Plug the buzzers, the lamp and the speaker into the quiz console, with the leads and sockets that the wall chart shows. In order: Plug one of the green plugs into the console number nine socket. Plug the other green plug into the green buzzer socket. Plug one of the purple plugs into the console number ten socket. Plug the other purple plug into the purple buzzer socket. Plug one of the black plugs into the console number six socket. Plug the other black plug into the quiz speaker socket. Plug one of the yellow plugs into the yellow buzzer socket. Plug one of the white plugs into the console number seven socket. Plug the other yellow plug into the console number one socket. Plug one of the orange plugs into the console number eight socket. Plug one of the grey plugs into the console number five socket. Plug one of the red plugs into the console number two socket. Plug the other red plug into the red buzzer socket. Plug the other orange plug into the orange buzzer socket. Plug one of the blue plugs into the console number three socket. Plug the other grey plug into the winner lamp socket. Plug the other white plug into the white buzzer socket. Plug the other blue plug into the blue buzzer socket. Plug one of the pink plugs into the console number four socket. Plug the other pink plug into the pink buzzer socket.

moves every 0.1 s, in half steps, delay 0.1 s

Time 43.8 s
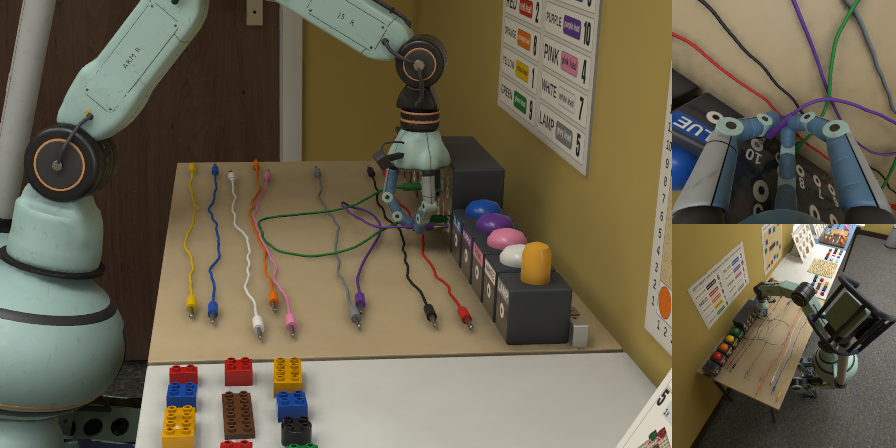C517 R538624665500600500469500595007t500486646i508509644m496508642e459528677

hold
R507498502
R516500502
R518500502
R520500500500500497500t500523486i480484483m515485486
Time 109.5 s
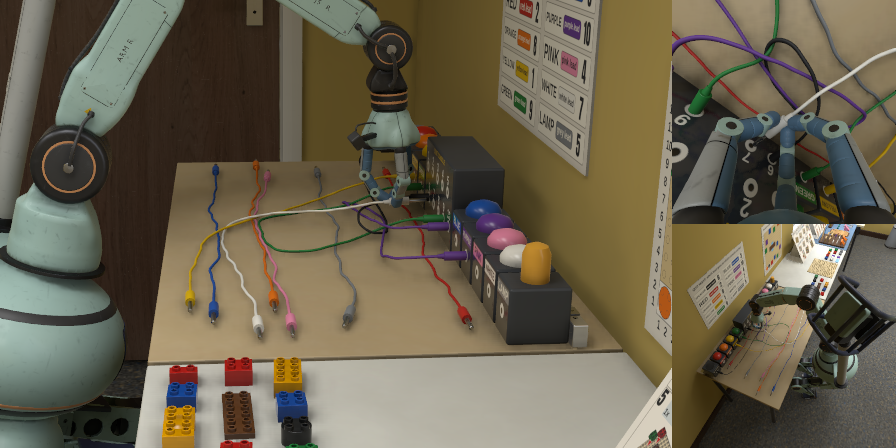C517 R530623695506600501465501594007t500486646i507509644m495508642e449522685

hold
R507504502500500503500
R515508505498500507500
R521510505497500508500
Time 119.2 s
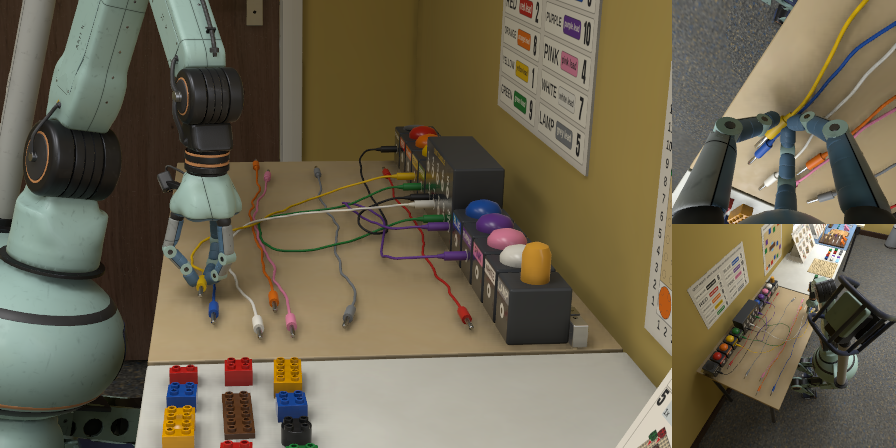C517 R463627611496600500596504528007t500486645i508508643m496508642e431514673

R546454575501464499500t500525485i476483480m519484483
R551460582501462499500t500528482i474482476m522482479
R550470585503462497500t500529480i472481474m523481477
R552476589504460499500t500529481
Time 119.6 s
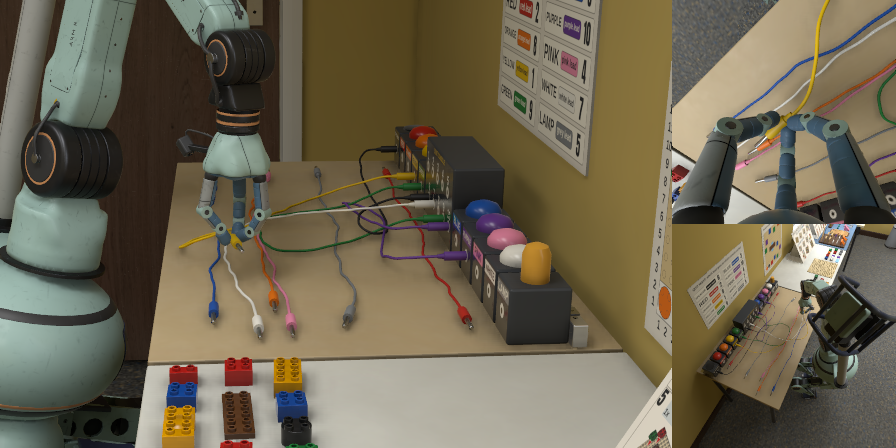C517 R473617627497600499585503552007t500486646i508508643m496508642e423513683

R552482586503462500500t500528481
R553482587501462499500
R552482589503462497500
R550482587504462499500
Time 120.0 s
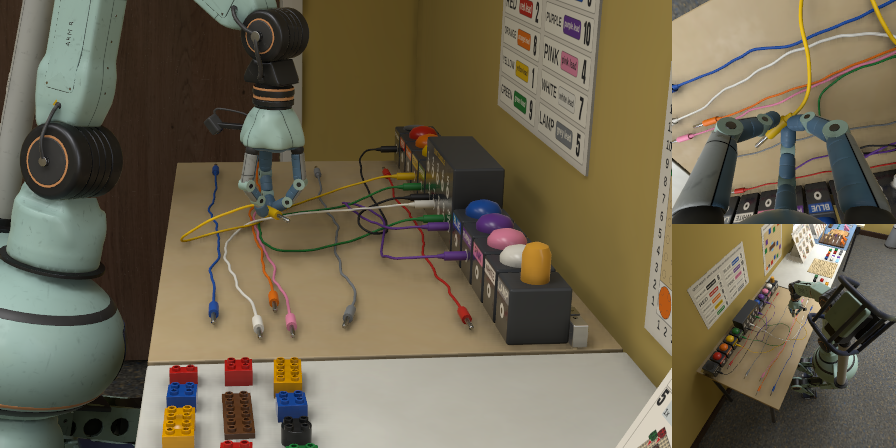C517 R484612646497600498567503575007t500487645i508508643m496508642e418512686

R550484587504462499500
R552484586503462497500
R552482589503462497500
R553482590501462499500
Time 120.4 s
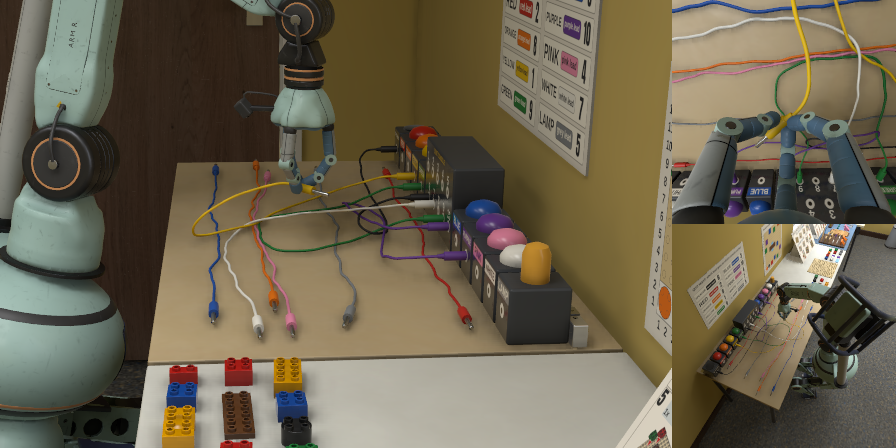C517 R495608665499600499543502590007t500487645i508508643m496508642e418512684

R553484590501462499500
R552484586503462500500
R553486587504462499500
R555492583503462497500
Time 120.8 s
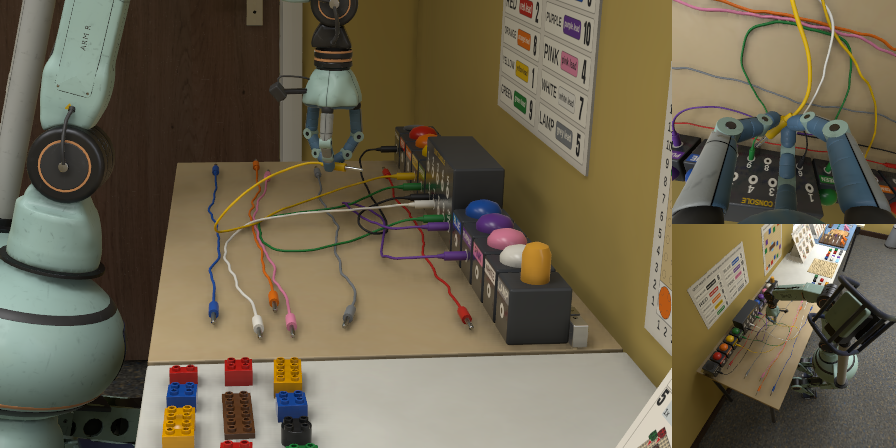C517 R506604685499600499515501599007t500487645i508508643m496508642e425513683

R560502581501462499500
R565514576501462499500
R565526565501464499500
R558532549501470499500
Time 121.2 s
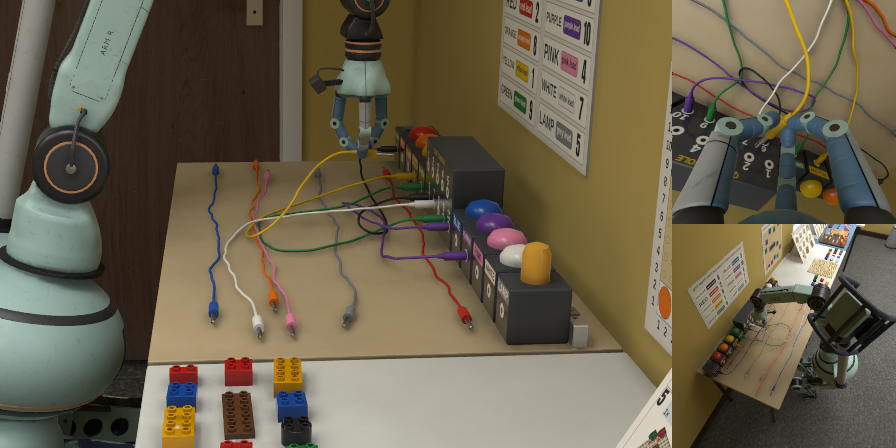C517 R516604700500600499491501600007t500487645i508508643m496508642e437517685

R547532535501480499500
R532524522
R518514510501498499500t500526484i475482478m521482480
Rt500520488i481485484m515485486
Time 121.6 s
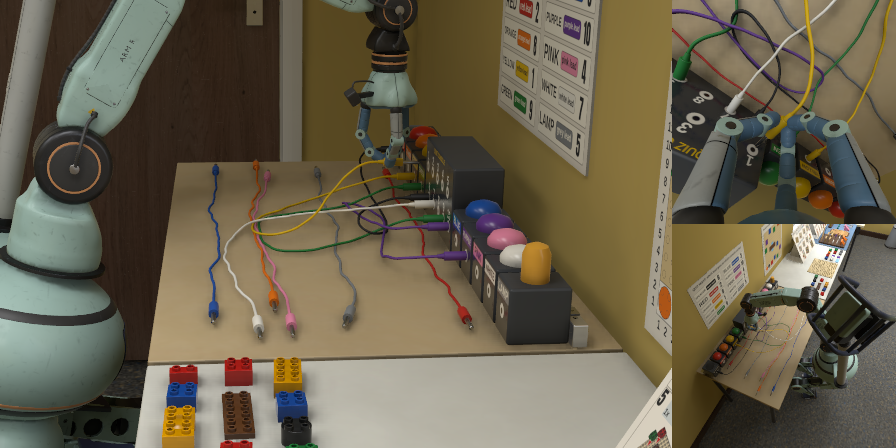C517 R528610710500600499472501596007t500487645i508508643m496508642e448523689

Rt500520489i481485485m514485487
R500500500
hold
R503502500
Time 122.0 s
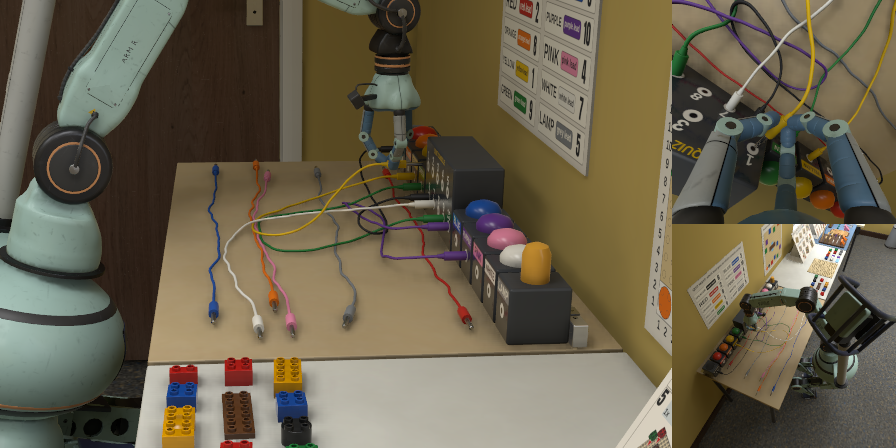C517 R529611711501600500472500596007t500486646i508508643m496508642e449523689

R508506500501498499500
R514506500
R517504500
R514500500
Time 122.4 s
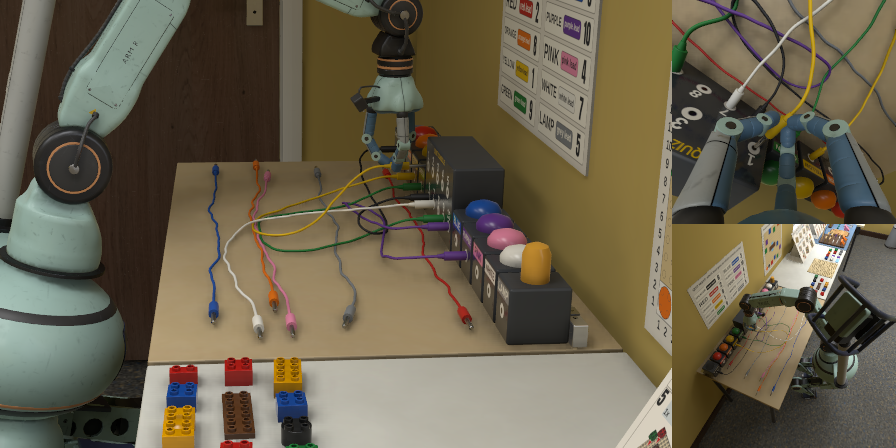C517 R531612711501600500471500596007t500486646i508508643m496508642e450524689

hold
R501500501
hold
R500500500
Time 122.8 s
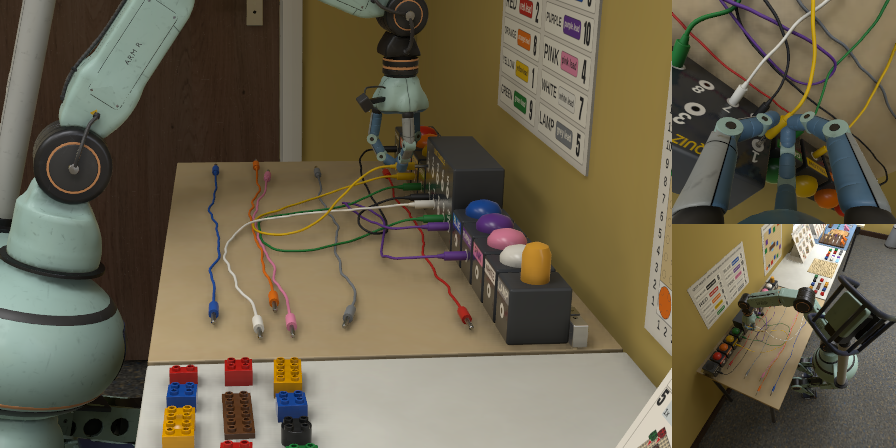C517 R533612711501600500471500596007t500486646i508508643m496508642e452525689

hold
R508500500
R516500502
R518500502
R520500500500500497500t500522487i479485483m515485486
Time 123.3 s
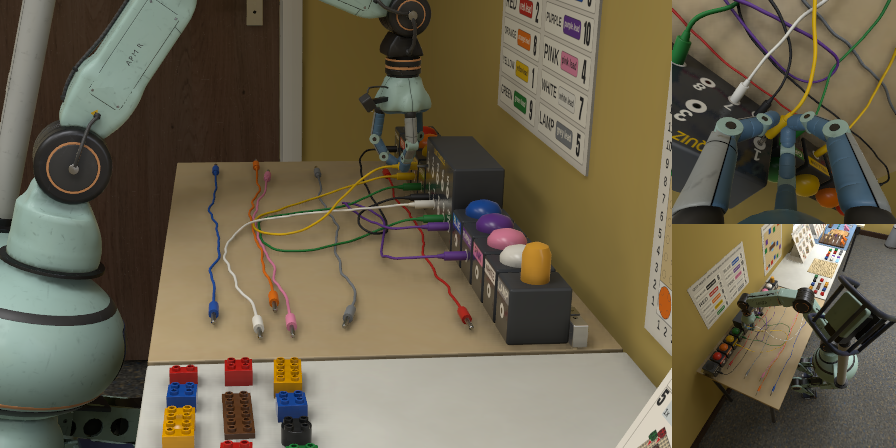C517 R534612711501600500471500596007t500486646i508508643m496508642e453526690

R518500502500500489500t500525484i476483479m518483482
R516500502500500477500t500527482i473482476m521481479
R518498502503498472500t500528481i471480473m521480478
R521500502505498470500
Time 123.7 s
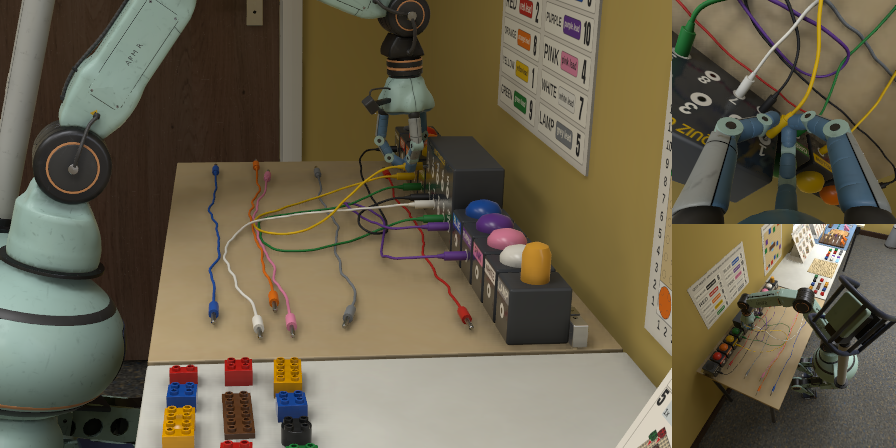C517 R537612711508600500471502596007t500486646i509508644m497508642e452525689

R518500502502500473500t500529481i471480474m522480477
R517498503500500477500
R507500502500500486500
R501500501
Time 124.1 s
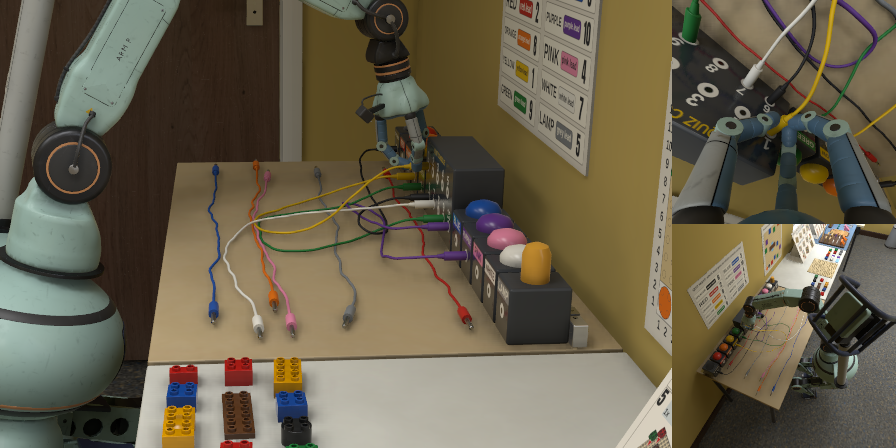C517 R539612711525597502471505596007t500487645i509508643m498509641e445521688

R500500500
hold
hold
R501500501502500496500t500526483i475482478m520484480
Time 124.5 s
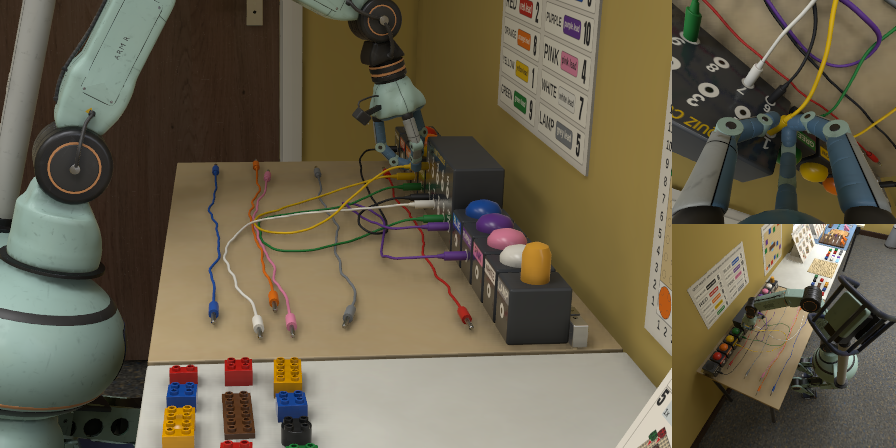C517 R539612711528596502472506596007t500487645i508508643m497509642e444520688

R499498501t500513492i488489491m507492492
R497498503500500494500t500496499i505500501m490502502
R496500504500498492500t500490501i512503503m484506504
R494500503502498490500t500490501i514504504m485505505
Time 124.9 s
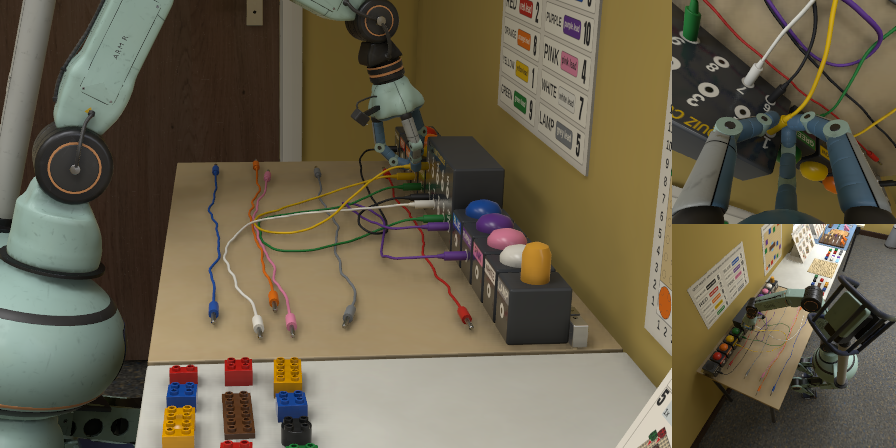C517 R538612712530595503472506596008t500485646i508508643m496508641e442519688

R493498501502500493500t500492502i514505504m489503504
R489486500500502494500t500497501i506502502
R482474493501504499500t500501500i501501500
R471466475506512503500i498499499
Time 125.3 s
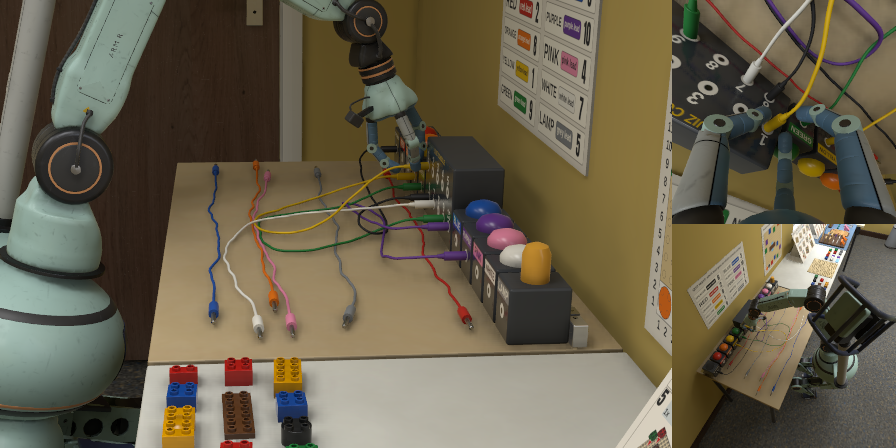C517 R537611712536593503472507596033t500475647i522512647m481512646e438518687

R464468457507522507500
R459482440510530510500
R459496426510534510500i499500500
R462508417510536510500
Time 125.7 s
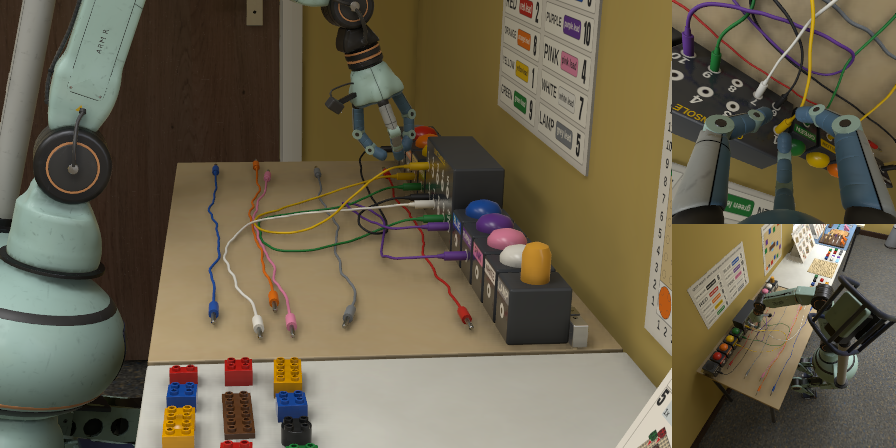C517 R529605703532595503487501599031t500477647i521512646m480512647e430514684

R462514417510536510500
R464514416508536511500
R462514414508536511500
R464514416508536511500
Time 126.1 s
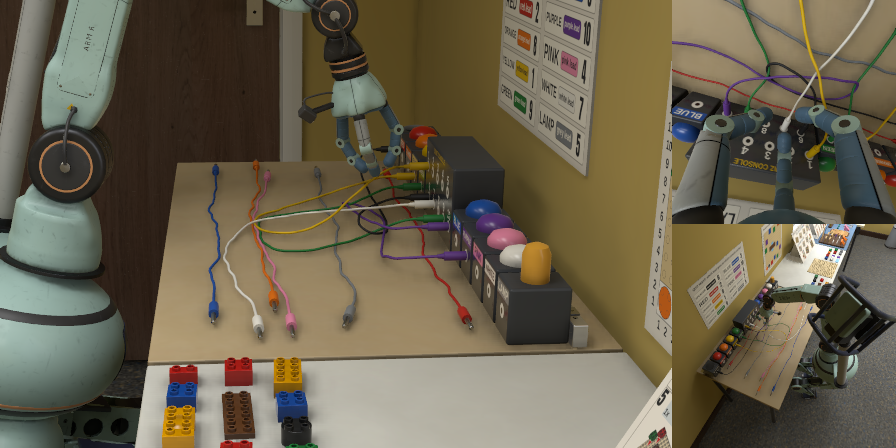C517 R521607686526596503514493599031t500477647i520512646m480512647e425513683

R462514417505536511500
R464516416505538511500
R464516416504538510500
R464516416504536510500
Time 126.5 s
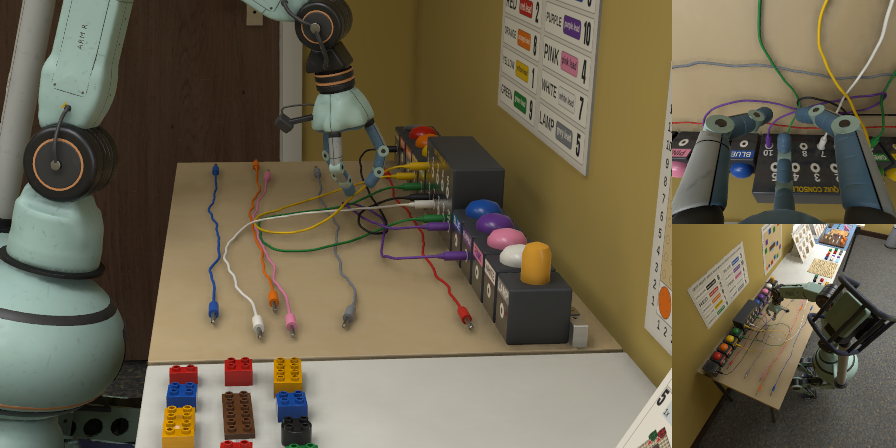C517 R513610667519598503541489591031t500477647i520512646m480512647e424513683

R464516416504536510500
R464516416503538511500
R462516414503538511500
R462516414501538510500
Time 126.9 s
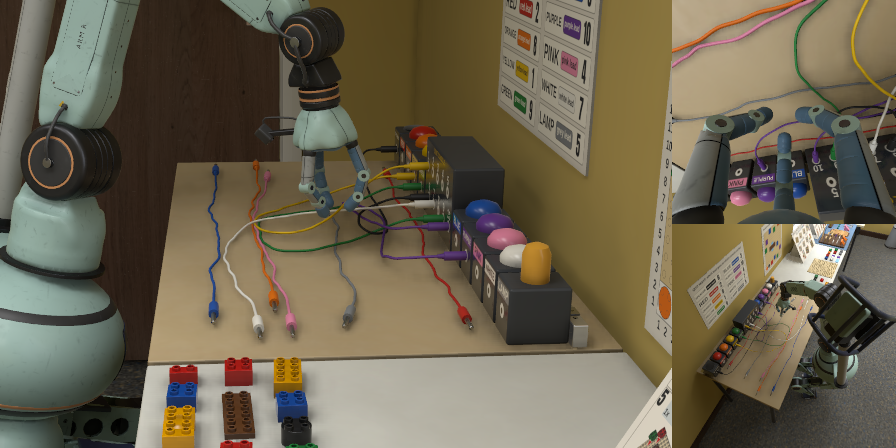C517 R505614649513599502565490576031t500477647i520512646m480512647e427513681

R462516414500538511500
R462516414500538511500
R464516416500536511500m499500500
R464516416498536510500
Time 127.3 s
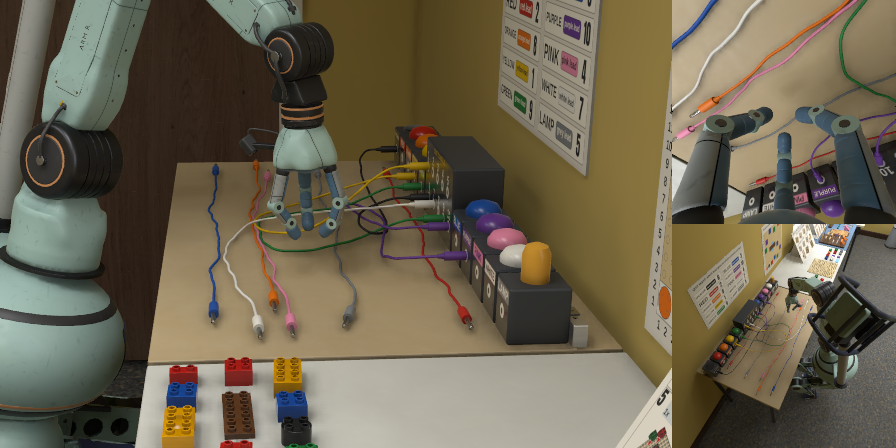C517 R496617630506600502584494554031t500477647i520512646m480512647e432514677

R464516416498536510500
R468514426497534508500
R473512437497528508500
R481508457497518506500
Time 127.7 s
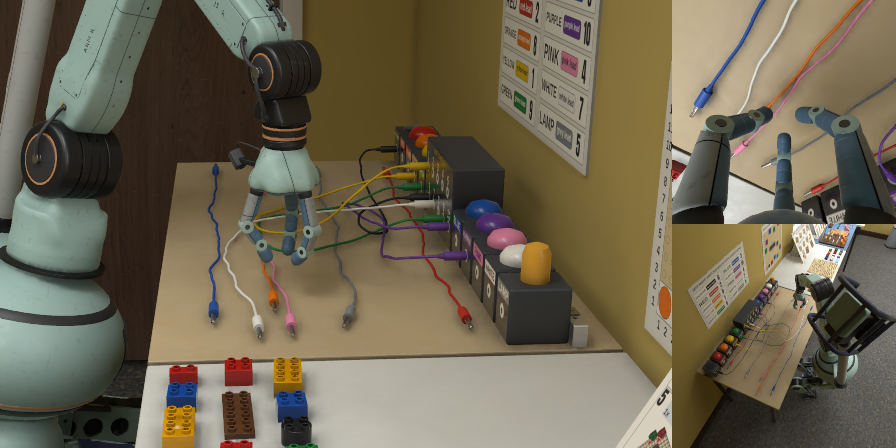C517 R489620613499600501595500530031t500477647i520512646m480512647e438516669

R489504471497512503500
R495502489499506501500
hold
R500500500
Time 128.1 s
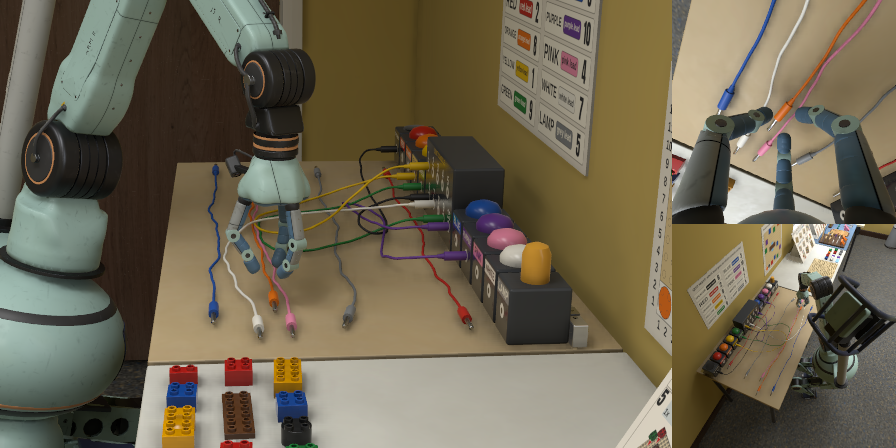C517 R486621606497600500598503520031t500477647i520512646m480512647e440518665

hold
R500502500t500501500m501499500
R504512502t500506498i492495497m508495497
R507524502t500501500i499500500m501499500
R507532502t500509497i489494495m511494495
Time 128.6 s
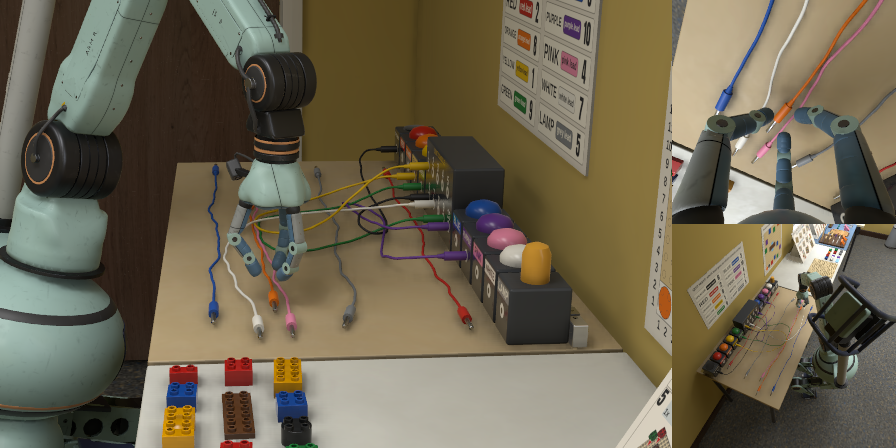C517 R486623606497600500598503520024t500480646i517510645m483510646e441518665

R504532502500498500500t500499501i502501501m498501501
R503524500
R500516500i505503503
R497510500t500498501
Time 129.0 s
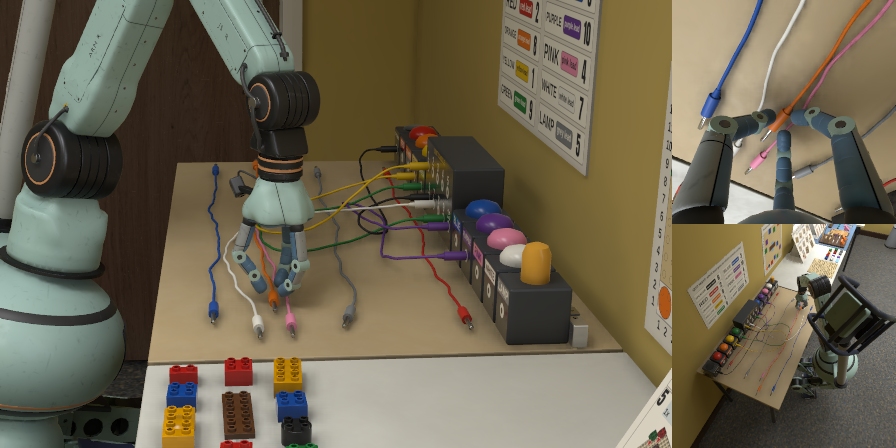C517 R487629606496600500598504521023t500480646i517510645m483510646e443519663

R494506500
R494508500
R497512500
R500512500
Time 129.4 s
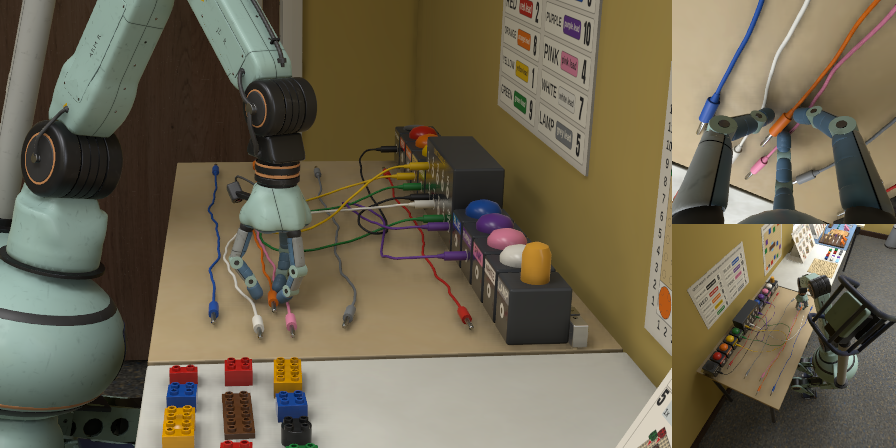C517 R486631606496600500598503521026t500479647i518511647m482510646e444519662

R501508499
hold
R500506500m499501501
hold
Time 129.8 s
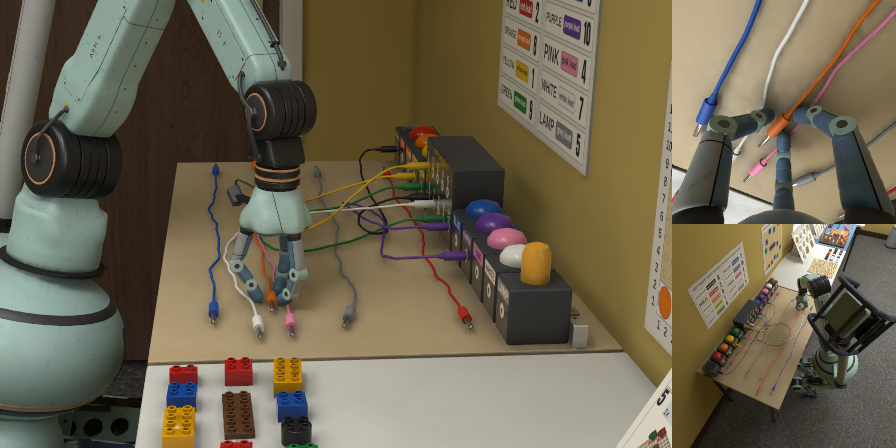C517 R486632606497600500598503521026t500479647i518510646m482510646e444520662

hold
Rt500506500i496499501m503499501
hold
Rt500506500i496498501m504499501
Ri495498500m504498500
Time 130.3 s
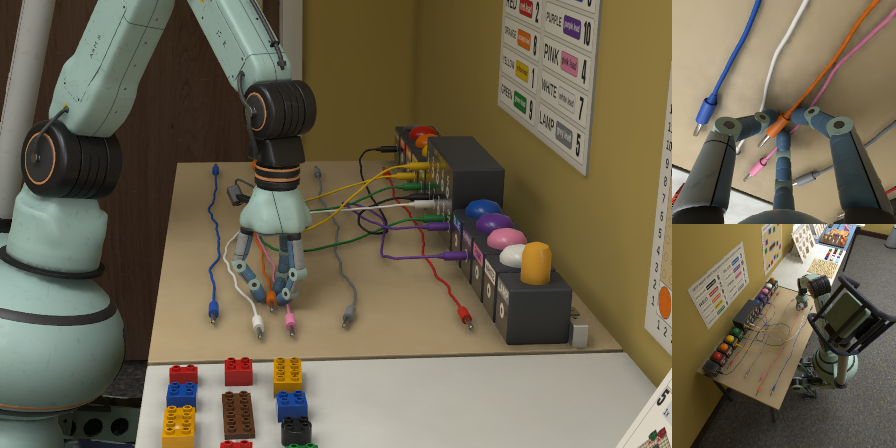C517 R486632606497600500598503521020t500483647i516509647m483509647e444520662

Rt500500499i495497500m501500500
Rt500500499i495497500
Ri495497500
R499508499t500508497i493495496m508496496
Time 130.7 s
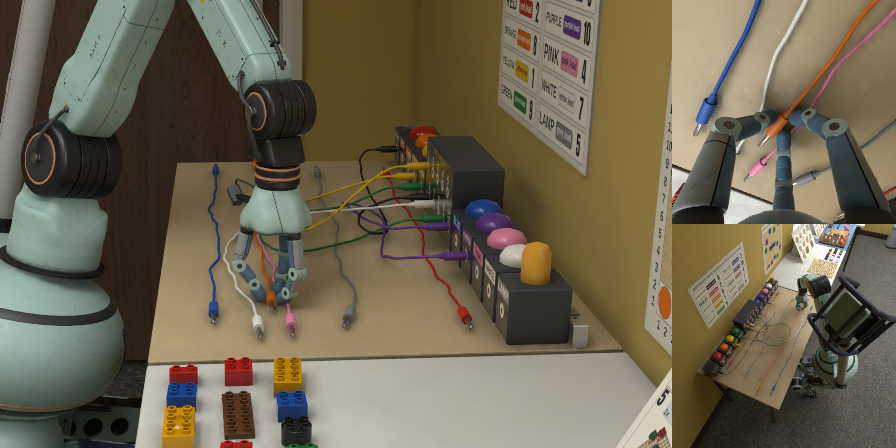C517 R486632606497600500598503521018t500483647i513508647m484509647e444520662

Rt500520490i479487485m522487486
Rt500529482i469481472m533481474
Rt500531479i468479469m530481474
Ri471479471m523481479
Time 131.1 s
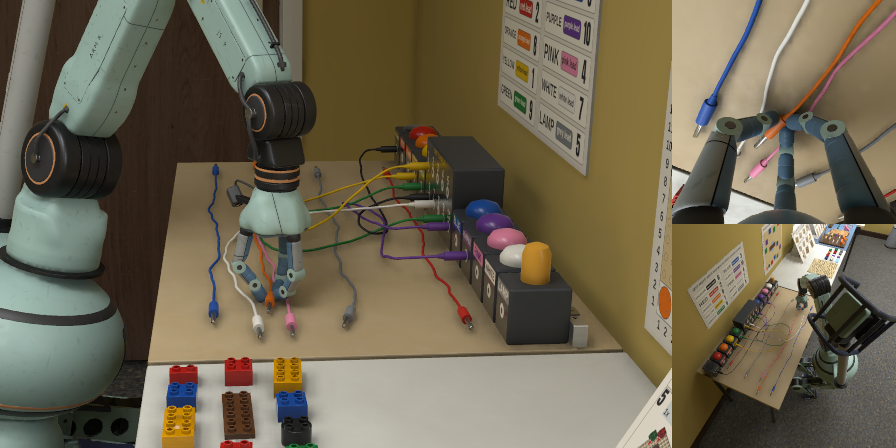C517 R486632606497600500598503521006t500486646i507507644m495507642e444520662

Rt500529481i472479472m521480480
Ri471480472m524481476
hold
R503496503
R505482509
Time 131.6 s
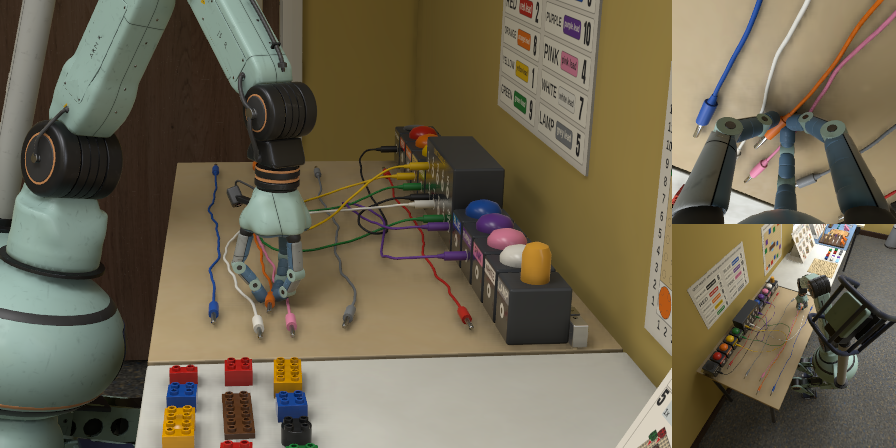C517 R486632606496600500598504521006t500486645i507507644m496508642e444520662

R510462516501494499500t500527483i473481475m522482479
R514448523501482499500t500521488i479484483m516485486
R516440529500472500500i479485483m516486486
R518434533501466501500
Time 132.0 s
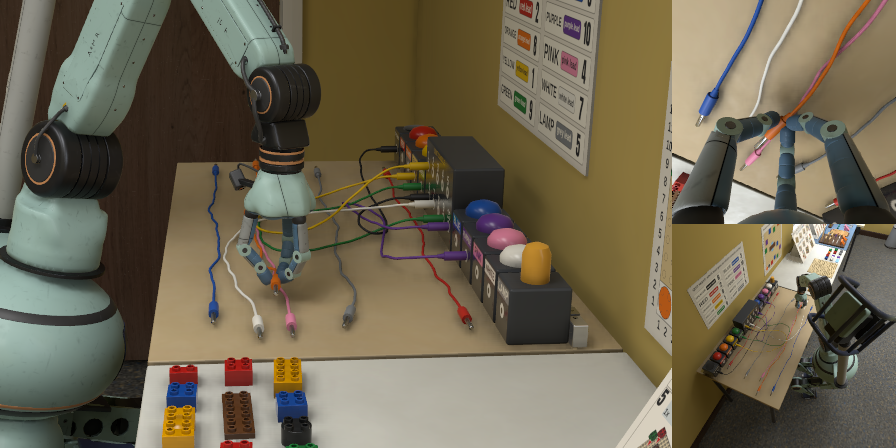C517 R488625609497600500596503527006t500486645i507507644m496508642e441518666

R522436540503464500500
R524444549501462499500t500524486i476483479m519484483
R528458556501462499500t500527483i473481475m522482479
R533472566503462500500t500522488i479484483m516485486
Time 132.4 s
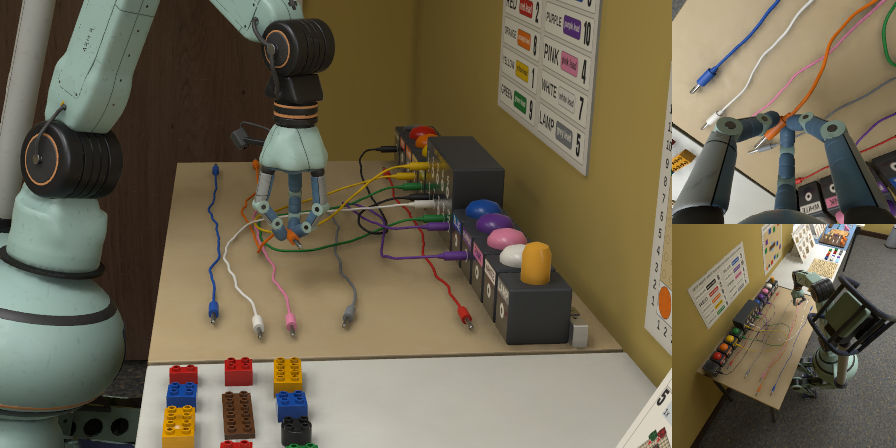C517 R493612618497600500586502552006t500486646i507507644m496508642e436515673

R534488570503462500500t500521488i479485483m516486486
R534498573501462499500
R534506573501462499500t500524485i476483479m519484483
R534508573501462499500t500523487i477484481m517485485
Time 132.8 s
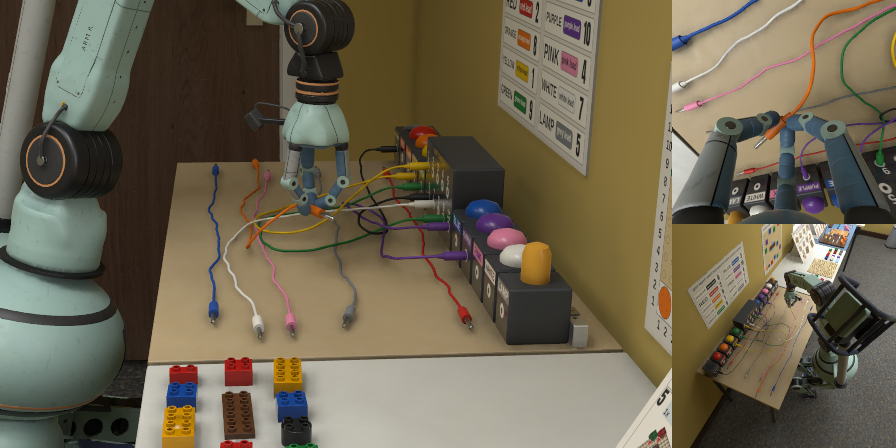C517 R500608633498600500567502574006t500486646i507507644m496508642e433515677

R534508573501462499500t500525484i475482477m520483481
R534508573503462500500t500528482i472480474m523482478
R532508571503462500500t500529481i471480472m524481476
R534508573503462497500
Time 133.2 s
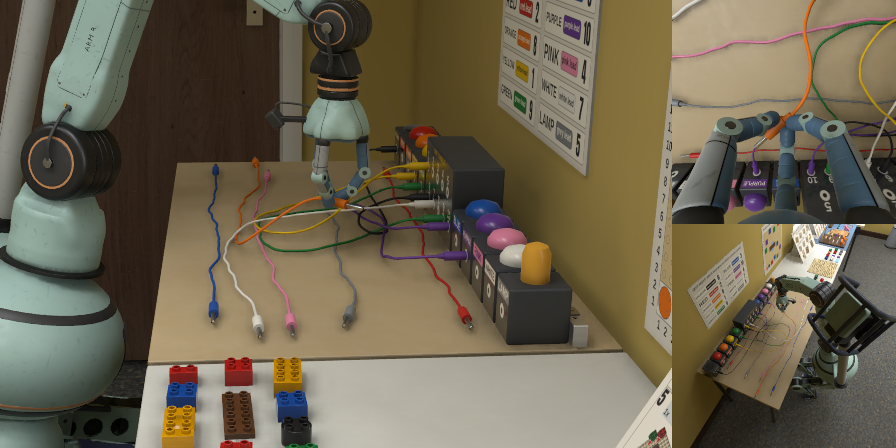C517 R507610649498600499543502590006t500486646i507507644m496508642e434515679

R534508573503462497500
R534510573501462499500
R537514570501462499500
R540516567501462499500
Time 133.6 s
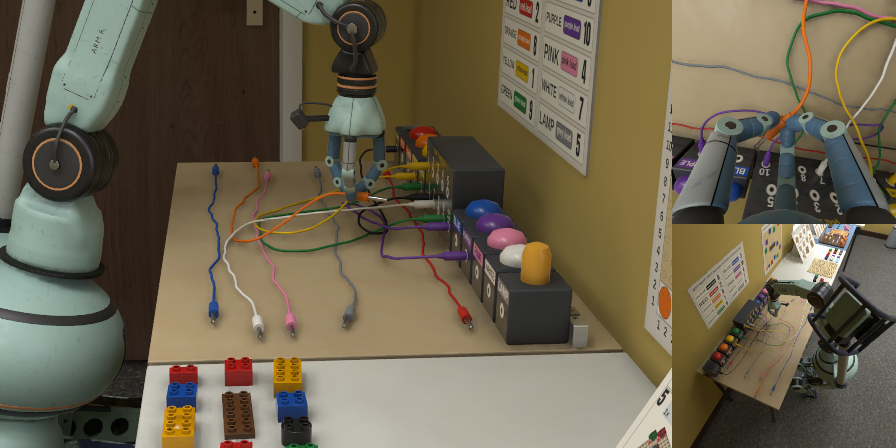C517 R514612665498600499516501599006t500486646i507507644m496508642e436516680

R542522562501462499500
R545528556501462499500t500527483i473481475m522482479
R546532548501466499500t500528482i472480474m523481478
R542532538501470499500t500529481i471480472m524481476
